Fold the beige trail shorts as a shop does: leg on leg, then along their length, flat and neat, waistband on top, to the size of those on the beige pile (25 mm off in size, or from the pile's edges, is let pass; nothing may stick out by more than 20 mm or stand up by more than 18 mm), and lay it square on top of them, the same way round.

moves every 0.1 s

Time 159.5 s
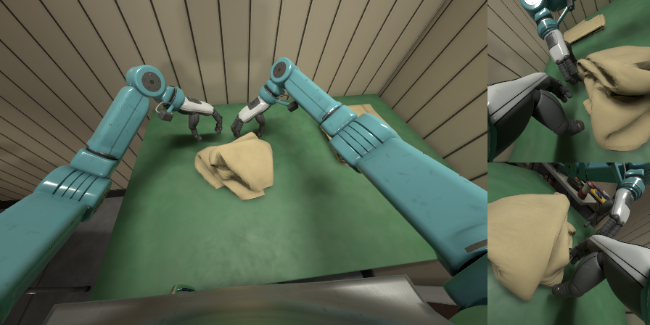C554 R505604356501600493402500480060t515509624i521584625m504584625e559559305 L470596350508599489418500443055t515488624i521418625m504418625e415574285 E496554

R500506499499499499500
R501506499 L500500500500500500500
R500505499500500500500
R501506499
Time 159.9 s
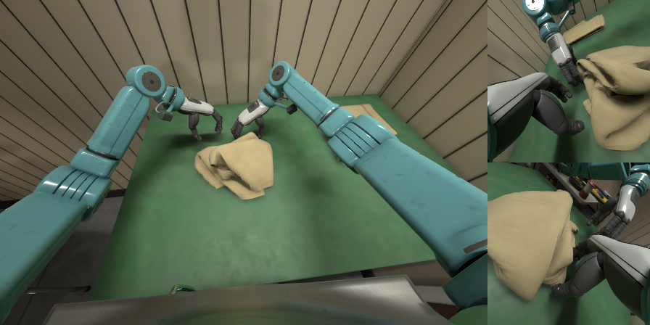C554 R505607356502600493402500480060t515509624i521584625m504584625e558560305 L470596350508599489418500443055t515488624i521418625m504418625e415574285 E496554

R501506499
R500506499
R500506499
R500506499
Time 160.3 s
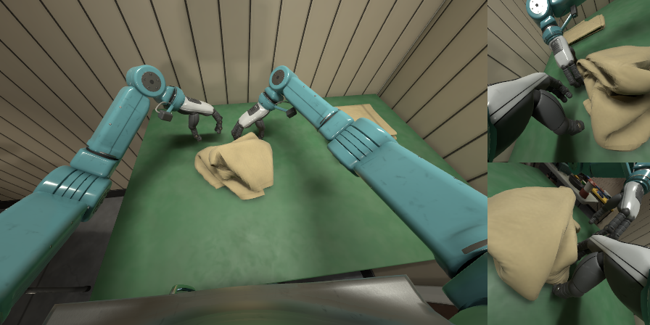C554 R505609355501600493402500480060t515509624i521584625m504584625e558561304 L470596350508599489418500443055t515488624i521418625m504418625e415574285 E496554

R500506500
R500506500
R500506499
R501506499
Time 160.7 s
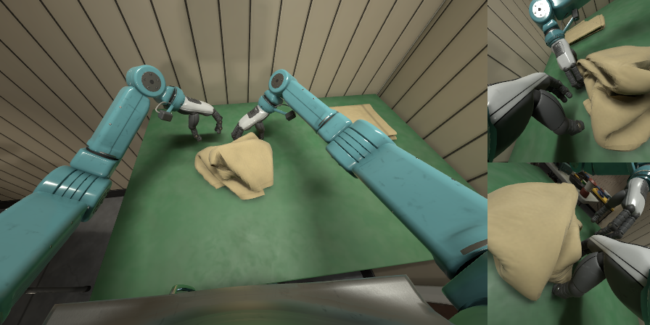C554 R505612355501600493402500480060t515509624i521584625m504584625e558562304 L470596350508599489418500443055t515488624i521418625m504418625e415574285 E496554

R501507499
R500500500
hold
Rm500501501
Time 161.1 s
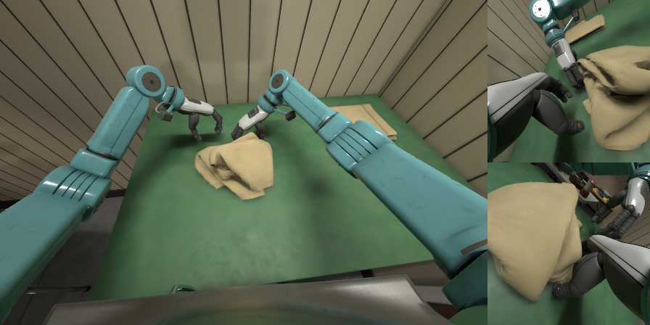C554 R505612355501600493402500480060t515509624i521584625m504584625e558562304 L470596350508599489418500443055t515488624i521418625m504418625e415574285 E496554

hold
Rm500502501
hold
R501501500
hold
R501502500t500505500i500497500m500497500
Rt500506500i500495500m500495500
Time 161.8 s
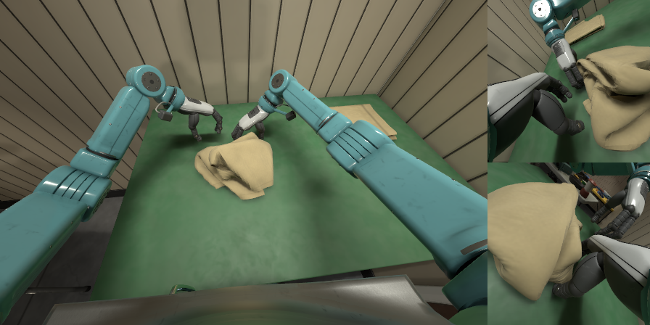C554 R505611355501600493402499480058t515511624i521583626m504584625e558562304 L470596350508599489418500443055t515488624i521418625m504418625e415574285 E496554

R500503499
Rt500505500i500495500m500495500
R502503500t500504500i500495500m500495500
Rt500504500i500495500
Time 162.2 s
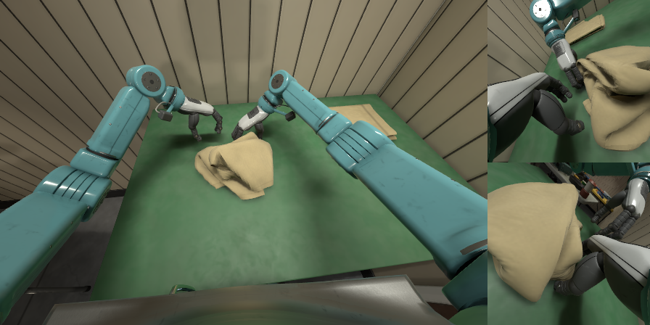C554 R505612355501600493402499480047t515516624i521577626m504580625e558563304 L470596350508599489418500443055t515488624i521418625m504418625e415574285 E496554

Rt500504500i500495500m500495500
Ri500494500m500495500
Rt500504500i500494500
Rt500504500i500494500m500495500
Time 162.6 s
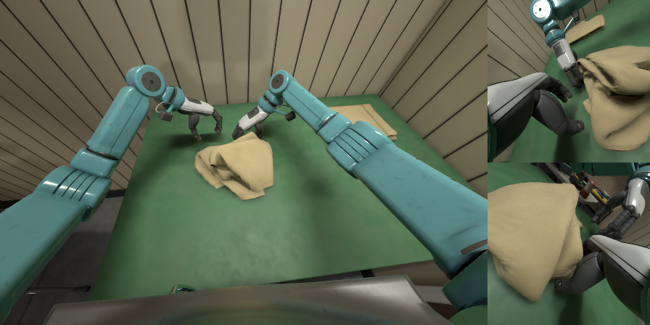C554 R505612355501600493402499480040t515519624i521571626m504577625e558563304 L470596350508599489418500443055t515488624i521418625m504418625e415574285 E496554

Ri500494500
Rt500504500i500494500m500496501
R501503500t500504500i500494500m500496501
Rt500505500i500493500m500496501
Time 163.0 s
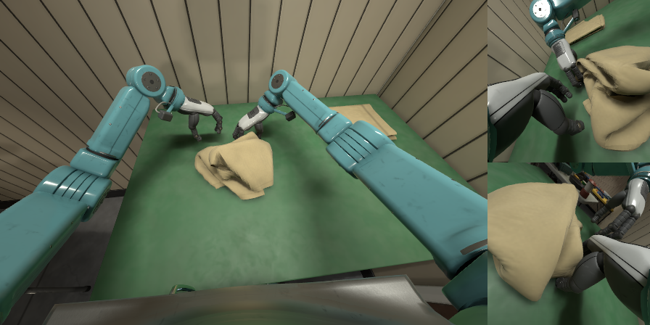C554 R505611355501600493402499480031t515523625i521565626m504574625e558562304 L470596350508599489418500443055t515488624i521418625m504418625e415574285 E496554

Rt500505500i500493500m500495500
Rt500505500i500493500m500495500
Rt500505500i500492499m500494500
Rt500505500i500492499m500495500
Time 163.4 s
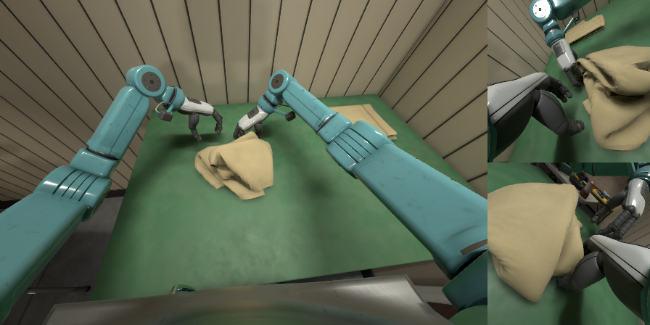C554 R504612355501600493402499480021t516528625i521557626m504570625e558563304 L470596350508599489418500443055t515488624i521418625m504418625e415574285 E496554

Rt499505500i500492499m500495500
Rt500506499i500493499m500495500
Rt500506499i500493499m500495500
Rt500507499i500494498m500495500
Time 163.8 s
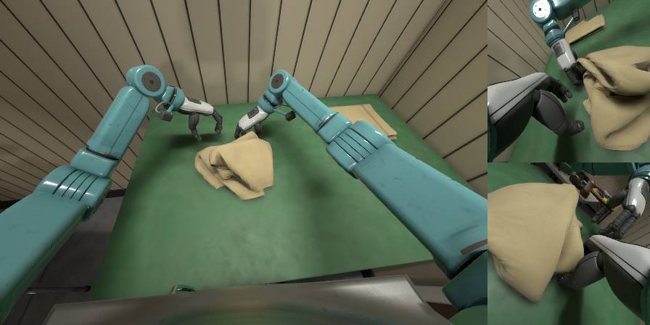C554 R505612355501600493402500480012t516531625i521552626m504564625e558562304 L470596350508599489418500443055t515488624i521418625m504418625e415574285 E496554

R501502501
Rt500505500i500498499m500496500
R501503500t500501500i500499500m500496501
R501503500m500496501
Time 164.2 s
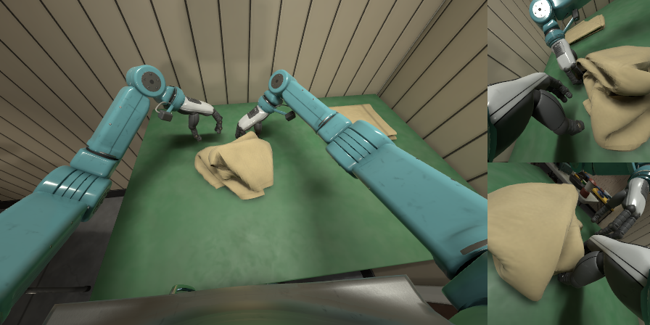C554 R505611355501600493402500480008t516533625i522552626m504560625e558562304 L470596350508599489418500443055t515488624i521418625m504418625e415574285 E496554

Rm500495500
Rm500495500
R502503500m500495500
Rm500495500
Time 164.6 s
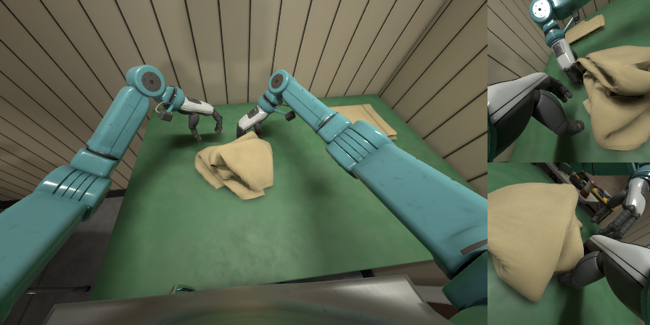C554 R505611355501600493402500480006t516532625i522552626m504554625e558562304 L470596350508599489418500443055t515488624i521418625m504418625e415574285 E496554

Rm500495500
Rm500495500
Rm500495500
Rt500505499i499496499m500499500
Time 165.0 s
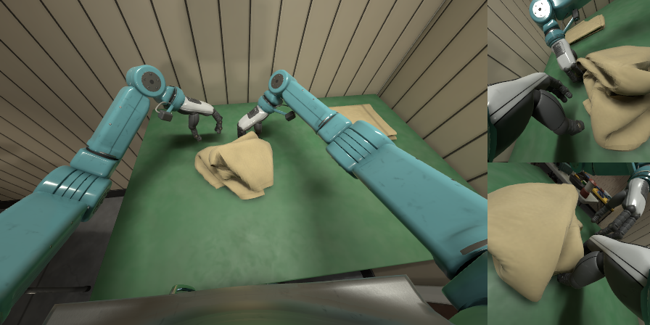C554 R505611355501600493402500480004t516531625i522552626m504549625e558562304 L470596350508599489418500443055t515488624i521418625m504418625e415574285 E496554

Rt501518495i498488495m501496498
Rt502529489i497480491m501493496
Rt503535484i497476488m501490494
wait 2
Rt503534484
Rm500489494
Rt503535484
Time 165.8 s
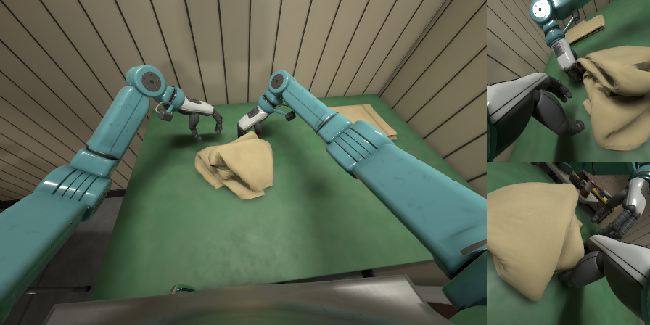C554 R505612355501600493402500480001t516534625i522550626m504550625e558562304 L470596350508599489418500443055t515488624i521418625m504418625e415574285 E496554

hold
Ri496476487
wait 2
R502497502500501500500
R503493504
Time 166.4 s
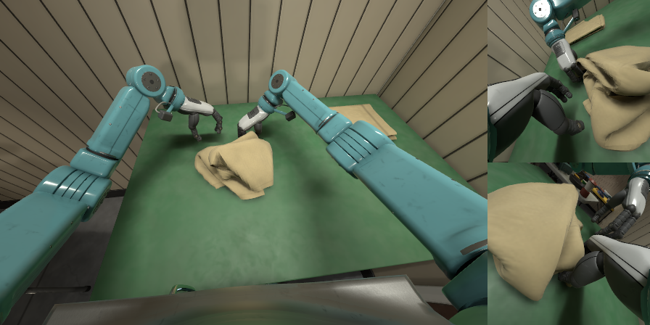C554 R505611355501600493402500480001t516534625i522551626m503550625e558562304 L470596350508599489418500443055t515488624i521418625m504418625e415574285 E496554

R504490506501502500500
R503489505
R503489505501502500500
R503489505
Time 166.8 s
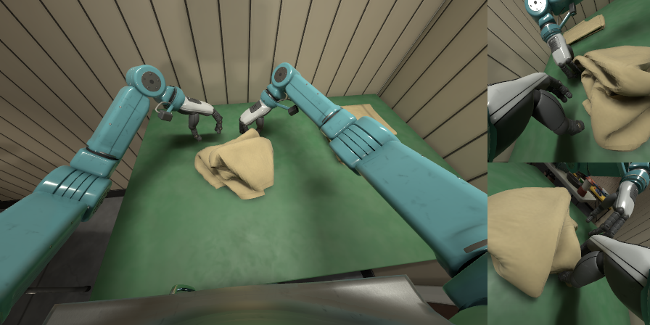C554 R506607357501600494401500483001t516534625i522550626m503550625e559560304 L470596350508599489418500443055t515488624i521418625m504418625e415574285 E496554

R503488505500502500500
R503489504
R502493502501501500500
hold
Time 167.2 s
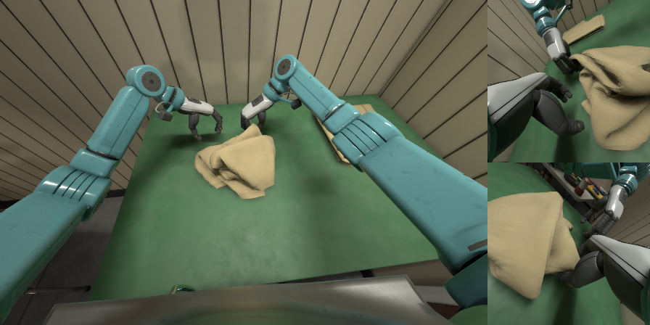C554 R508603359501600495401500485001t516534625i522550626m503550625e560558305 L470596350508599489418500443055t515488624i521418625m504418625e415574285 E496554

hold
hold
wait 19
L502501500
L504502501
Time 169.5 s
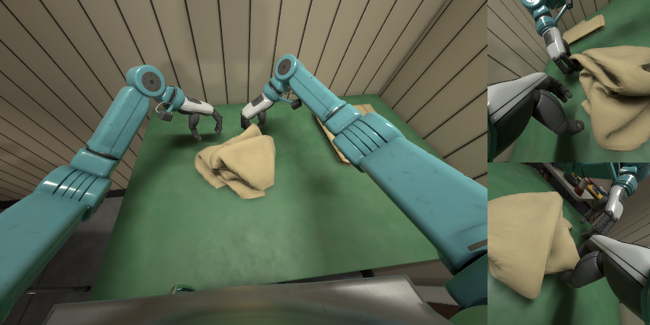C554 R508603359501600495401500485001t516534625i522550626m503550625e560559305 L470596350508599489418500443055t515488624i521418625m504418625e415574285 E496554

L505503501
L506503501
L506503500
L505502500
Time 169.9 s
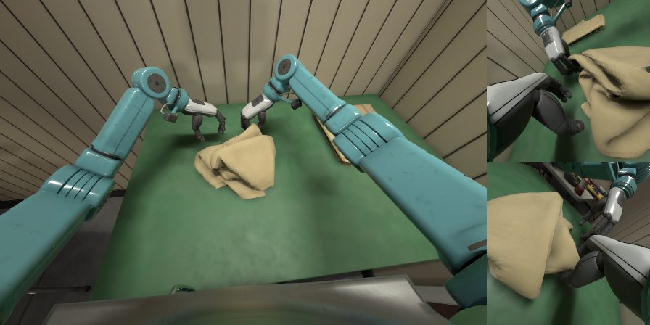C554 R508603359501600495401500485001t516534625i522550626m503550625e560559305 L472597351508599489418500443055t515488624i521418625m504418625e416575286 E496554

L505502501
L505503501
L505503501
L505503501
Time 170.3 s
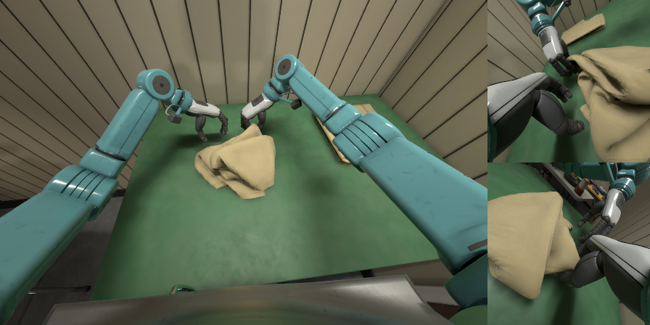C554 R508603359501600495401500485001t516534625i522550626m503550625e560559305 L474599351508599489418500443055t515488624i521418625m504418625e418575286 E496554

L505503501
L505503500
L505504500
L504504500
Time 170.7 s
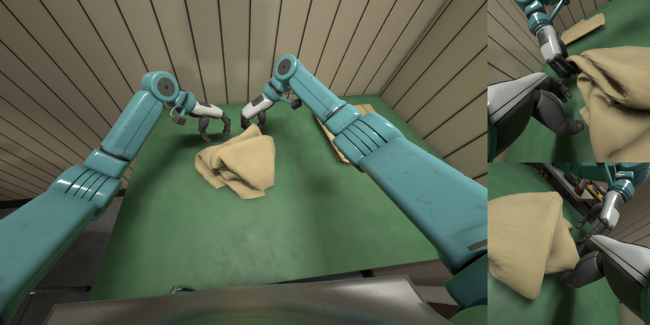C554 R508603359501600495401500485001t516534625i522550626m503550625e560559305 L476600351508599489418500443055t515488624i521418625m504418625e419575286 E496554

L504504500
L503504500
L503505500
L503505500
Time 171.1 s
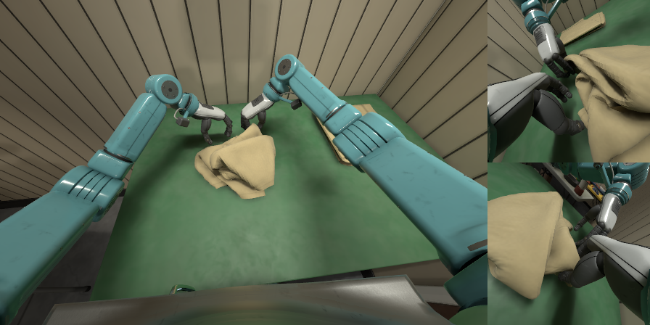C554 R508603359501600495401500485001t516534625i522550626m503550625e560559305 L478602351508599489418500443055t515488624i521418625m504418625e420576286 E496554

L504505499
L503505498
L502505498
L501505498
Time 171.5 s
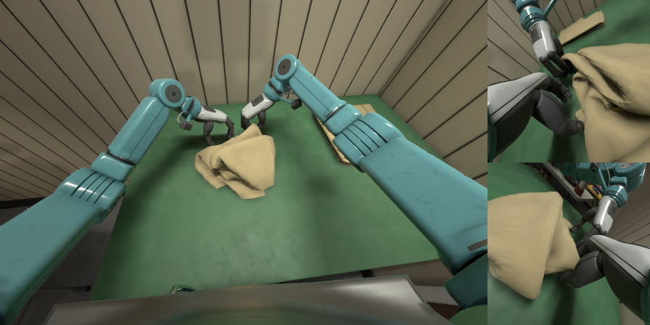C554 R508603359501600495401500485001t516534625i522550626m503550625e560559305 L479604351508599489418500443055t515488624i521418625m504418625e421577285 E496554

L501505498
L501505498
L501505498
L501505498
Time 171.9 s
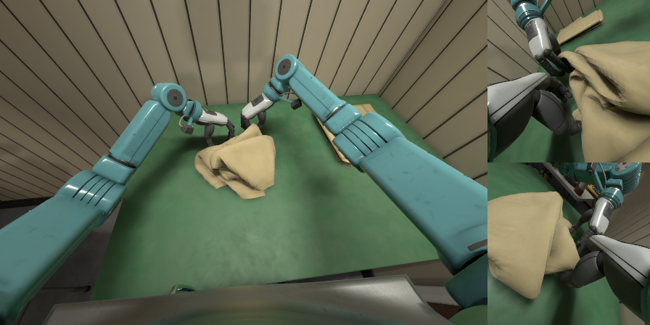C554 R508603359501600495401500485001t516534625i522550626m503550625e560559305 L480606350508599489418500443055t515488624i521418625m504418625e421578284 E496554

L501505498
L501506498
L500506498
L500506499
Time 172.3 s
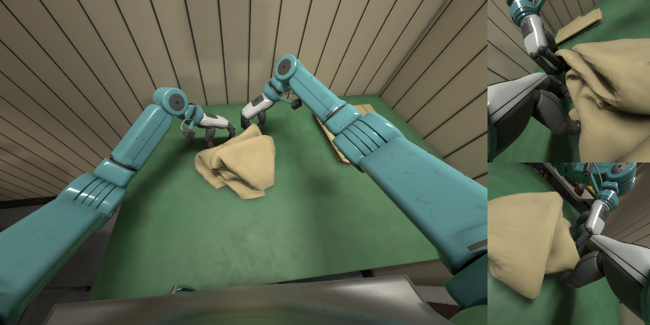C554 R508603359501600495401500485001t516534625i522550626m503550625e560559305 L480608349508599489418500443055t515488624i521418625m504418625e421580283 E496554

L500506499
L500506499
L500506499
L500506499t501500501
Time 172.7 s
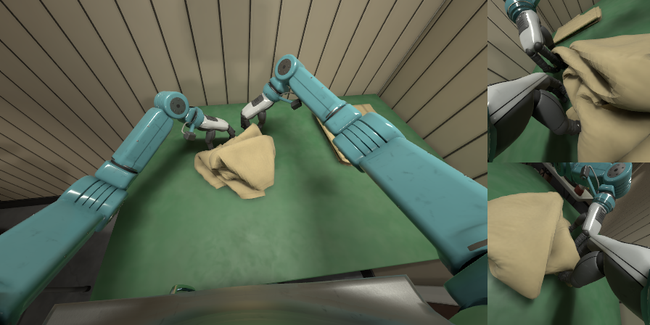C554 R508603359501600495401500485001t516534625i522550626m503550625e560559305 L480611349508599489418500443055t515488624i521418625m504418625e421581283 E496554

L501506499
L500500500
Lt501500500
hold
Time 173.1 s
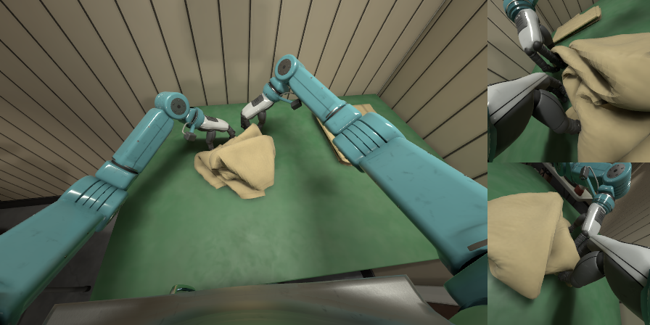C554 R508603359501600495401500485001t516534625i522550626m503550625e560559305 L480611349507599489418500443055t515488625i521418625m504418625e421581283 E496554

Lt501501500
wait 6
L500502500
Lt500496500i500505500m500504500
Lt500495500m500505500
Li500505500m500505500
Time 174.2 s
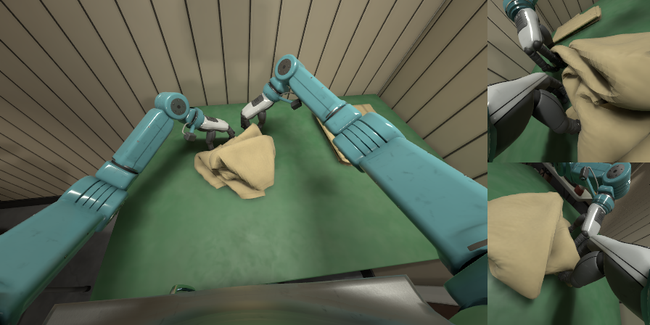C554 R508603359501600495401500485001t516534625i522550626m503550625e560559305 L480611349507599488418500443050t515487625i521422625m504422625e421581283 E496554

Lt500495500i500505500m500505500
Li500505500m500505500
Lt500495500i500505500m500505500
Li500504500m500505500
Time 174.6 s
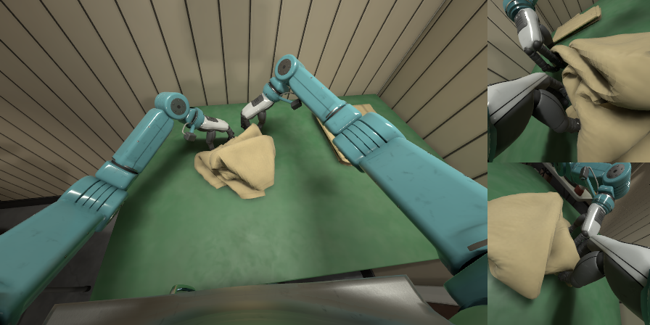C554 R508603359501600495401500485001t516534625i522550626m503550625e560559305 L480611349507599488418499443042t515484625i521428625m504427625e421581283 E496554

Lt500495500i500504500m500505500
L501502500t500495500i500504500m500505500
Lt500494500i500504500m500505500
Lt500494499i500504500m500505500
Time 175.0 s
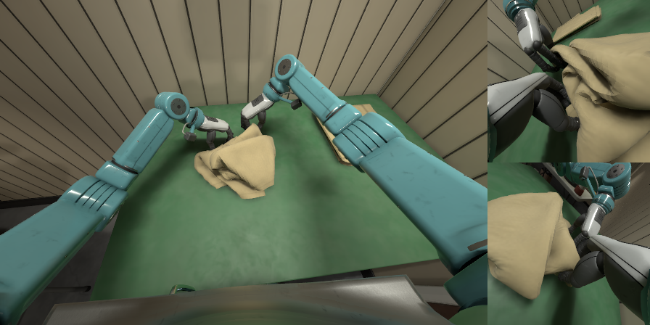C554 R508603359501600495401500485001t516534625i522550626m503550625e560559305 L480611349507599488418499443034t515482625i521432625m504433625e421581283 E496554

Lt500493499i500504500m500505500
Li500504500m500505500
Lt500495500i500505500m500505500
Li500505500m500505500
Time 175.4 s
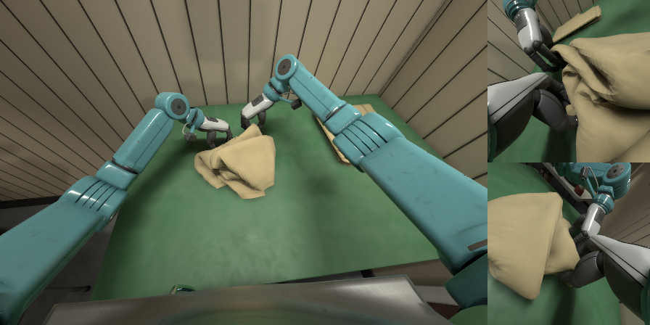C554 R508603359501600495401500485001t516534625i522550626m503550625e560559305 L480611349507599488418500443024t515477624i521437625m504439625e421581283 E496554

Lt500495500i500505500m500505500
L500503500t500494500i500505500m500505500
Lt500494500i500505500m500505500
Lt500498500i500505500m500506500
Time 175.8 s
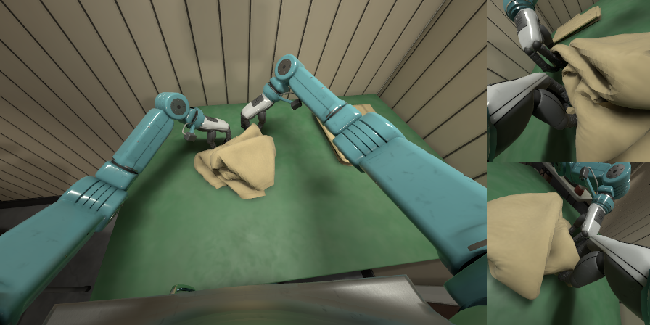C554 R508603359501600495401500485001t516534625i522550626m503550625e560559305 L480611349507599489418500443018t515476625i521442626m504444626e421581283 E496554

L501503500i500506500m500506500
Li500507499m500506499
L500502500i500507499m500506499
Li500507498m500505499
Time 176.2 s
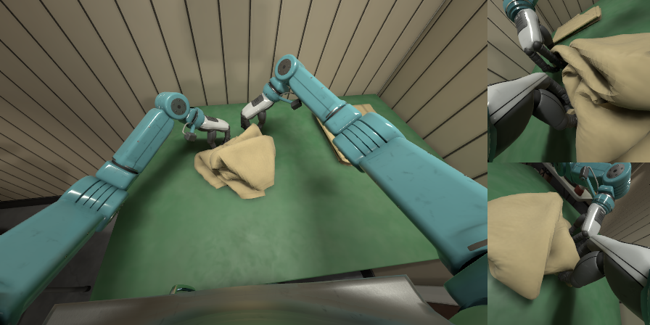C554 R508603359501600495401500485001t516534625i522550626m503550625e560559305 L480611349507599489418500443013t515477625i521448626m504450626e421581283 E496554

L500503500i500506499
Lt501486497i499506497m500503498
Lt502473493i498512495m501507496
Lt504463487i497518491m501510494
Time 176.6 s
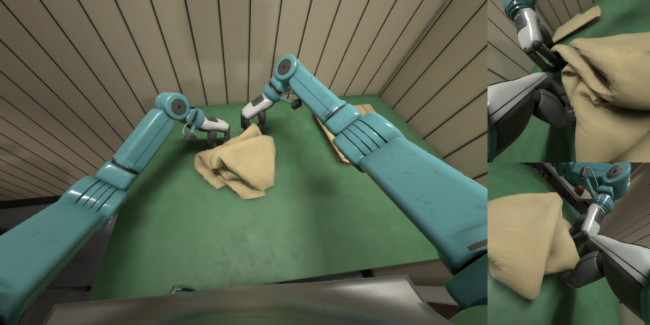C554 R508603359501600495401500485001t516534625i522550626m503550625e560559305 L480611349507599489418500443001t516469624i520453624m505453625e421581283 E496554

L500502500t503468487i498516491
Lt503469487i498518491m500511495
Lt502469486i497519490
L500503500t502469486m500511494
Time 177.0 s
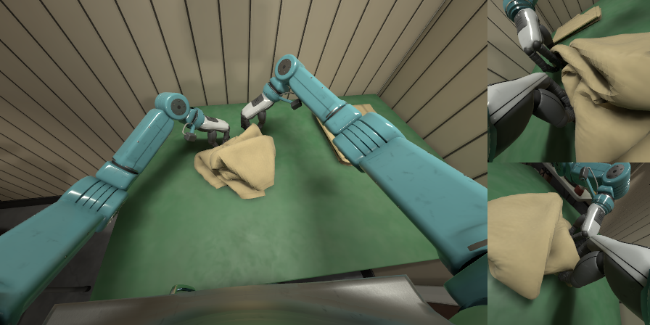C554 R508603359501600495401500485001t516534625i522550626m503550625e560559305 L480611349508599489418500443000t517468624i521454624m506455625e421581283 E496554

Lt502467486i497520489
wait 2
R501497500500501500500 L498498502
R502494501500503500500 L497493504501499501500
R503492501500504500500 L496488505
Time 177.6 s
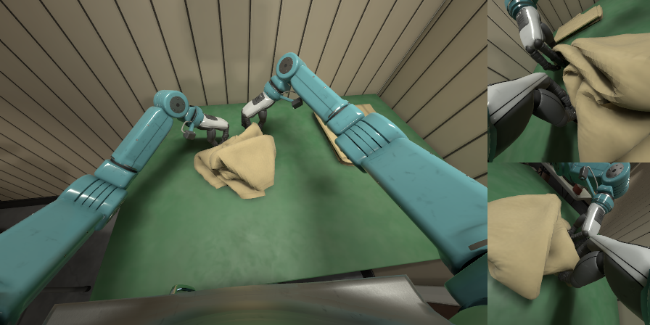C554 R508601359501600495401500488001t516534625i522550626m503550625e562559305 L479609350507599490418500443000t517467624i521453624m506455625e421580283 E496554

R503491500500504500500 L496487505501499501500
R503492500501503500500 L496487506501499501500
R502492501501503501500 L496488506502499501500
R502492501500504501500 L496488505502499501500
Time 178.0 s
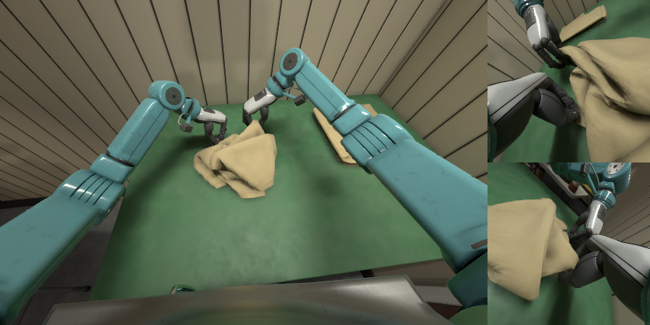C554 R509598359500600496400500493001t516534625i522550626m503550625e565559305 L477604352506599492419500442000t517467624i521453624m506455625e420577285 E496554

R503493500500504500500 L496488505501499501500
R502496500 L498492503
L499497501500499500500
R500499500
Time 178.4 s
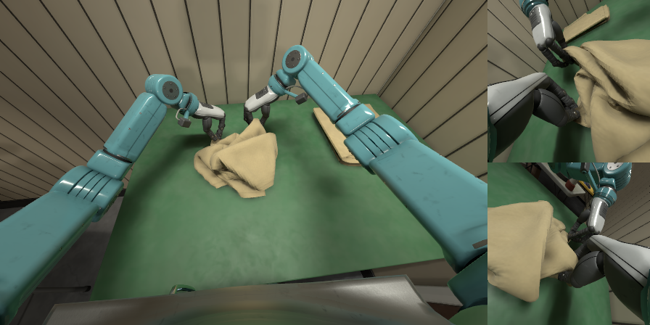C554 R510596359500600497400500496001t516534625i522550626m503550625e567560304 L477601353505600492420500440000t517467624i521453624m506455624e420576286 E496554

hold
hold
hold
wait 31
R503494497500503501500 L497494496502499500500
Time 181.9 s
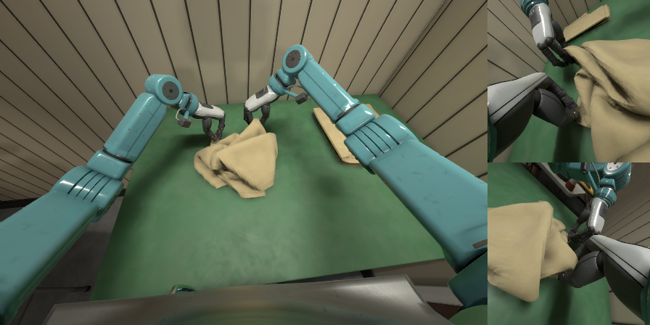C554 R510596359500600497400500496001t516534625i522550626m503550625e567560304 L476602353505600492420500440000t517467624i521453624m506455624e420576286 E496554

R506489493501506502500 L493487492503497499500
R508486490501508503500 L491484490503496499500
R508486490501508503500 L491484490502496499500
R508486491501507503500 L491484490502496499500
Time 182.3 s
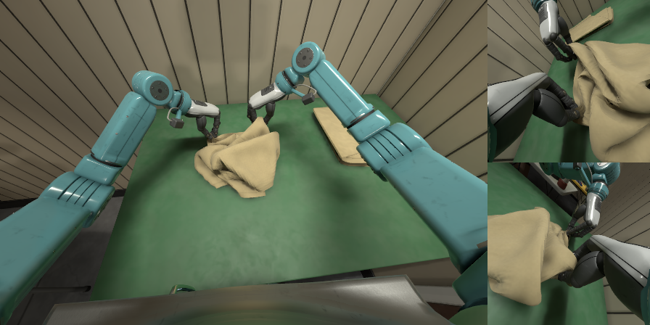C554 R512591356496600499400497506001t516534625i522550626m503550625e575563302 L473596350507600497423503436000t517467624i521453624m506456624e414577283 E496554

R507486491500507503500 L490484490503496499500
R507487491500508503500 L491484490503497498500
R507487491501508503500 L491484490503497498500
R508486491501507503500 L491484490502496499500
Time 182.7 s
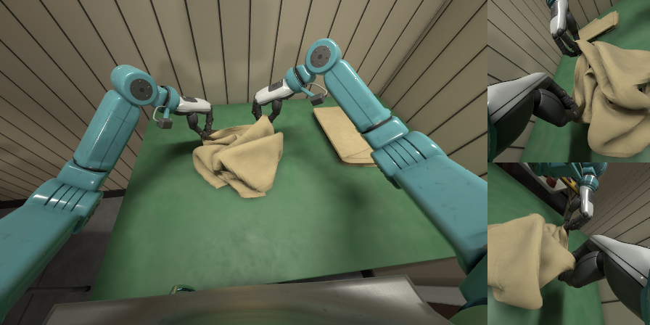C554 R515585352492600501402492517001t516534625i522550626m503550625e583565298 L469589346509600502426508433000t517467624i521453624m506456624e409578280 E496554

R508486491501507502500 L491484490502496499500
R508486492500507502500 L490484490503496499500
R507487491500507503500 L490484490503496499500
R508486491501508503500 L490484490503496499500
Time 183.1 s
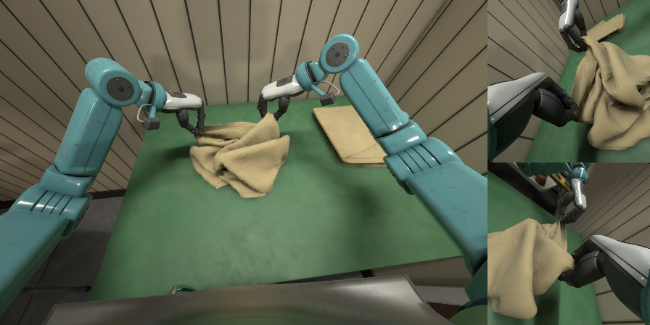C554 R518579348489599503404488527001t516535625i522551626m503549625e589566295 L466582341511599507431513429000t517467624i521453625m506456624e405578277 E496554

R509486491501508503500 L490485490502497499500
R510487492501507502500 L489485491502496500500
R511487493501507502500 L487485491502496500500
R512486493501508502500i496471486 L486485491503496500500
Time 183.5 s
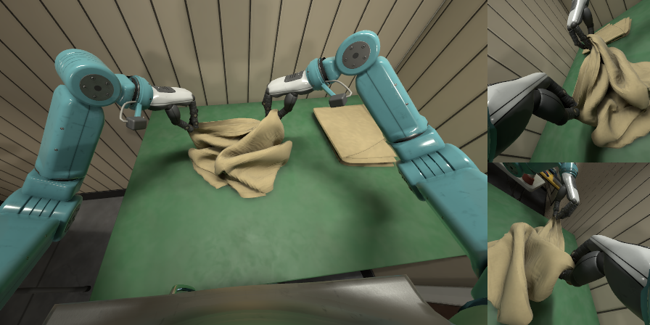C554 R520573344484599506409483537000t518538624i522556627m503549625e594567292 L463575337513599511435517426000t519463624i522449626m506455625e401577276 E496554

R513486492501508502500 L485485491503496500500t501471486i496525487
R514486493501508501500t501528486 L485485491502496501500
R514488494500507501500 L485486492502496501500t499474487
R512493498500505500500 L487491495i495530486
